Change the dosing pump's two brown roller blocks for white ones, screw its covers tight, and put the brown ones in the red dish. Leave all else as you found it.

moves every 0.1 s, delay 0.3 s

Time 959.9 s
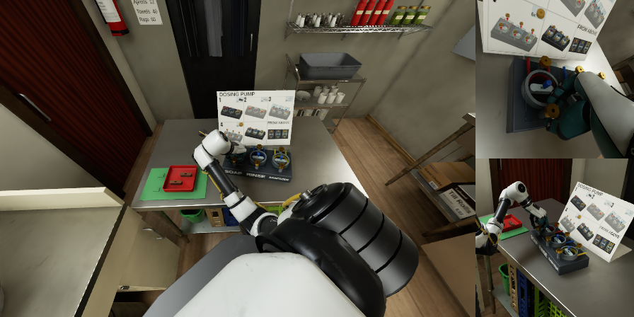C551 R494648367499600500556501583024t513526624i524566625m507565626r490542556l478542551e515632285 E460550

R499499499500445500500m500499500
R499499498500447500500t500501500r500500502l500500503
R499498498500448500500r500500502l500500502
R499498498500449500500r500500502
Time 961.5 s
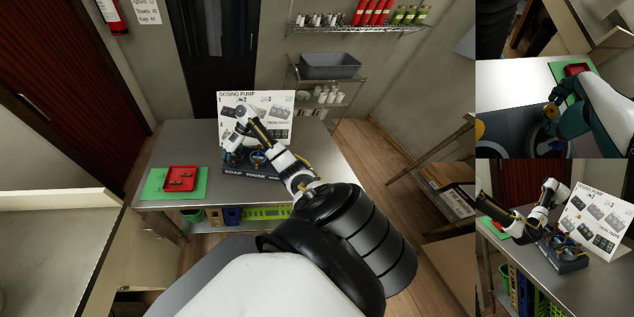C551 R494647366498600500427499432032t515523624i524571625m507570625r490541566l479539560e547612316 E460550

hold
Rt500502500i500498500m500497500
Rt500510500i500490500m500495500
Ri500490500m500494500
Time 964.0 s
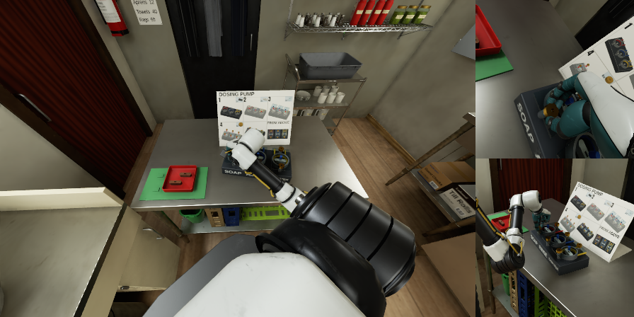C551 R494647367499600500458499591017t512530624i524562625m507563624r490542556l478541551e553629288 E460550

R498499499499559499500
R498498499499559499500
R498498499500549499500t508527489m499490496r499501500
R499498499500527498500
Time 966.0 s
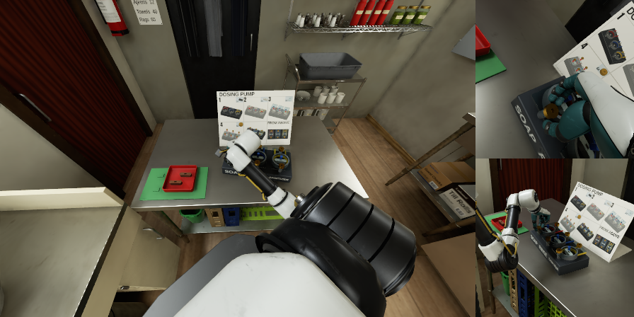C551 R494648367501600501452500588033t515523624i523571626m506571625r490541563l478539556e554628289 E460550

R499498500500451501500
R500498500499451500500l500501501
R499498500499449500500l501500501
R499498500500446500500
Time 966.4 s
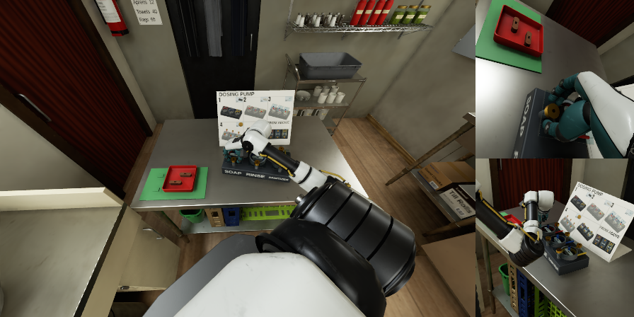C551 R493648366500600501406500533032t515523624i523570626m506571625r490540565l479538558e571612303 E460550

R499498500500444500500
R499497499499458500500
R499497498499479500500
hold
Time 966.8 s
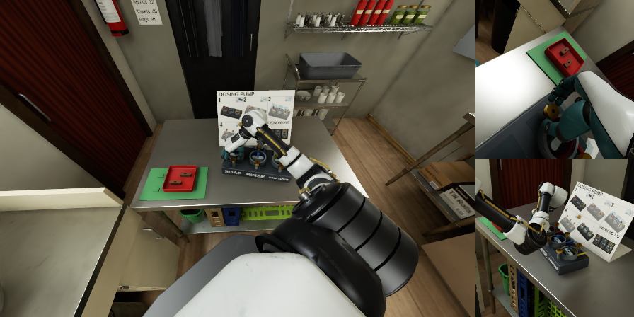C551 R494648367500600501407500463032t515523624i523570626m506571625r490540566l479539559e557612313 E460550

hold
hold
hold
Rt500508500i500494500m500491500
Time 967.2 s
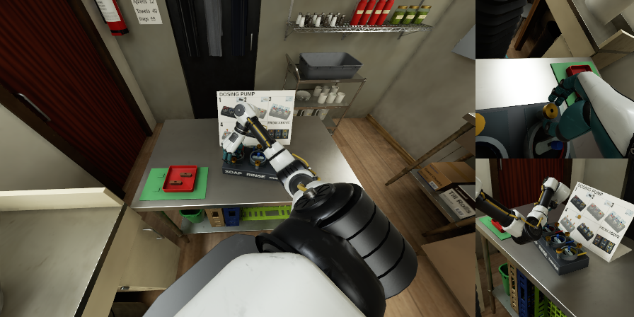C551 R494647367499600501428500431032t515523624i523570626m506571625r490540566l479539559e545612317 E460550

Rt500510500m500490500
Rt500504500i500494500m500495500
Ri500497500m500498500
Rt501509498i500496499m500496498r500500499
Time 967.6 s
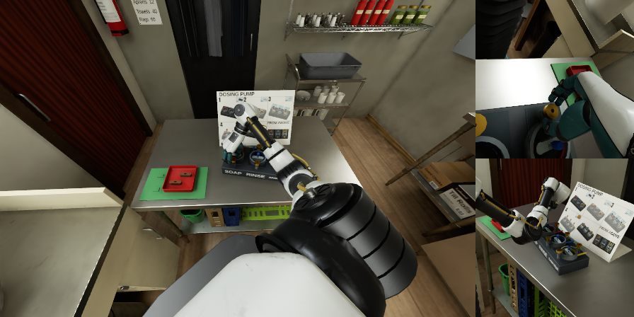C551 R494647367499600500428500431030t515524624i524569626m506569625r490540566l479539559e545612317 E460550

Rt502520494i499491497m499491496r500500497l500501498
R500499498500507499500t502521494m499491496l501500497
R500499499500528499500t502521493i498490497m500490496r500500497
R500499498500547500500m500491497r500500497l501501497
R500498498500554501500t503522492i498489496m500491496l500500498
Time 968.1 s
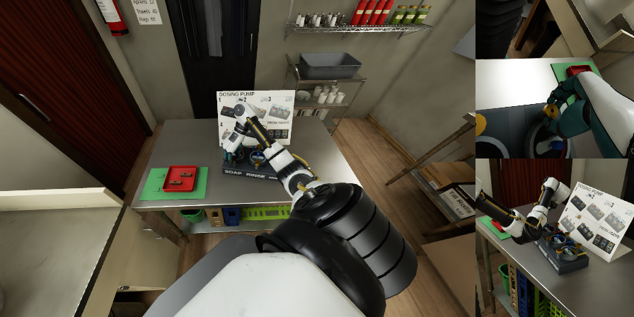C551 R494647367499600500428500431019t515529624i524563625m506562625r490540565l479539559e545612317 E460550

R500498498500553501500t504525491i498487496m499489495r500500497l500500498
R499499498500551501500t505528489i498486495m499487494r500501497l500500498
R499499498500549500500l500501498
R499498498500549500500r500501497l500501498
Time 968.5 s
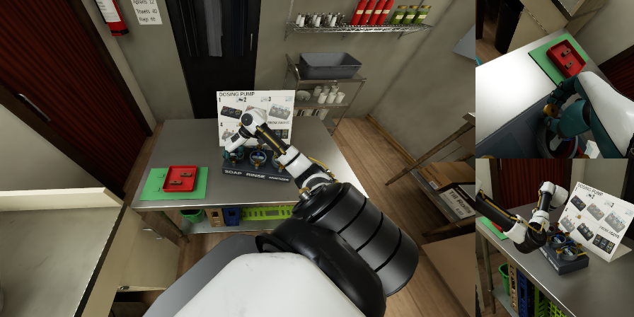C551 R494648367500600500402500478017t513530624i523563625m506562625r490540561l479540555e562611311 E460550

R498499498501551500500t506527490
R498499499501552500500
R498498499500553500500r500501499l500501499
R498498499500554500500
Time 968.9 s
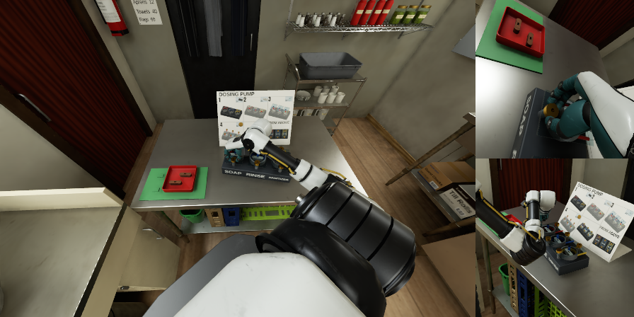C551 R494648367500600499412500547017t513530624i524563625m505562625r490541558l478540553e571613301 E460550

R498499499500555499500
R498498499500556499500r500501499l500501499
R498498499500557499500
R498498499499559499500
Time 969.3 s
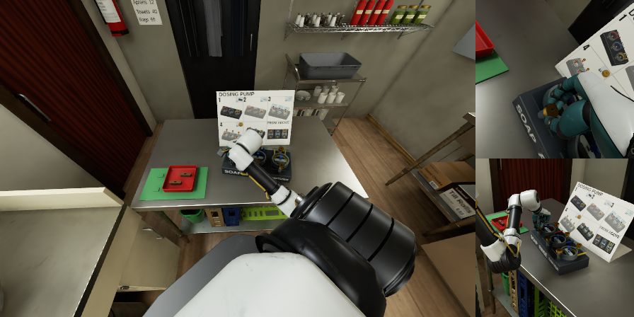C551 R494648367498600500466500594017t514530624i524563625m505561625r490542557l478541551e549630287 E460550

R498498499499560499500
R498498499499557499500
R498498499500538499500
R499498500500516499500
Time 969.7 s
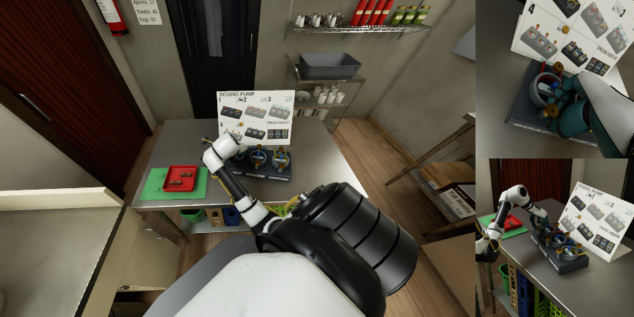C551 R494648367498600500545501590017t514530624i524563625m505561625r490542556l478542551e520634282 E460550

hold
R499498499
Rt504522492i498488496m500490496
Rt501509498i499495499m500496499
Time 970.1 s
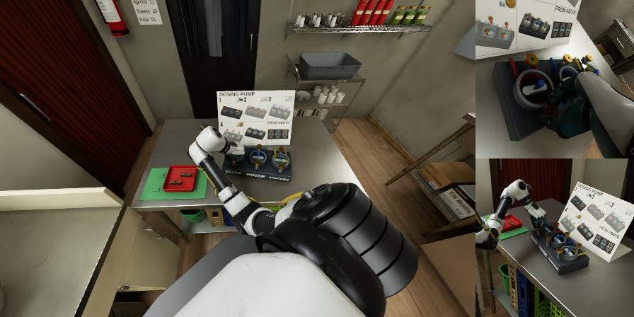C551 R494648367499600501585500553017t514530624i524563625m505561625r490542556l478542550e509630288 E460550

R499498500500497500500t500499500i500501500m500501500
R499499499500479500500t500497500i500503500m500503500
R499499499500457500500t500496500i500505500m500505500
R500499499500445500500t501494500i500507500m500507500r500498503l500499501
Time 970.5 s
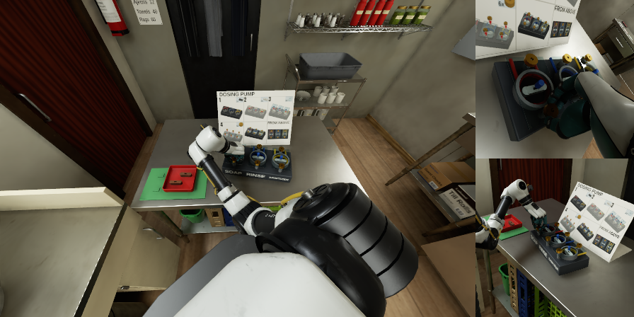C551 R494648367499600500585500553017t514530624i523563625m505562625r490542556l478542550e509630289 E460550

R500498499501441500500t501495500i500505500m501507500r500498506l501498505
R500498499501442500500t501497500i500502500m501504500r500499505l500498504
R500498499501444500500m501501500r500500503l501498506
R500498499501445500500r500500502
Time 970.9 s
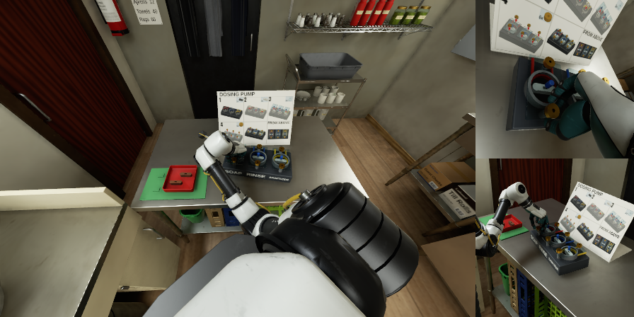C551 R494648367499600499549501587027t514526624i524568626m505567625r490542556l478542551e519634283 E460550

R499498498500446500500t500501500r500500502l501500504
R499499498499447501500r500500502l500500502
R499499499499449501500r500500502l500500502
R500499499499450501500r500500502
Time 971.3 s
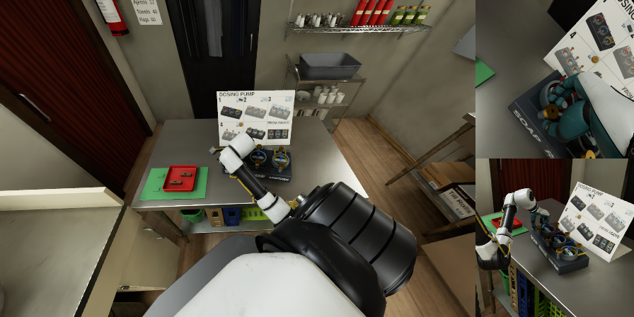C551 R494648367501600501471499596033t515523624i524571626m506571625r490541562l479539557e546632286 E460550

R500498500500451501500r500500502
R499498500500451501500
R499498500499451500500
R499498500499450500500
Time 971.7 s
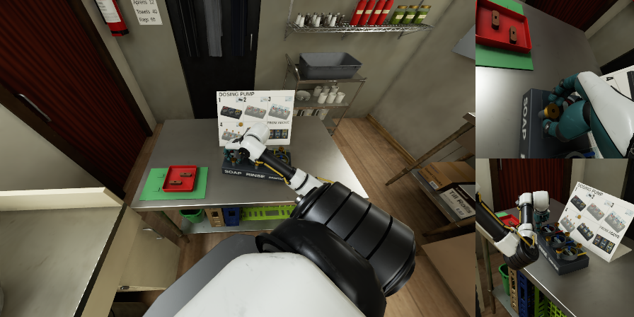C551 R493648366501600500414500551032t515524624i523571626m506571625r490541564l478539560e569615299 E460550

R499498501499447500500
R500498500500444500500
R499497499499456500500
R499497498499478499500
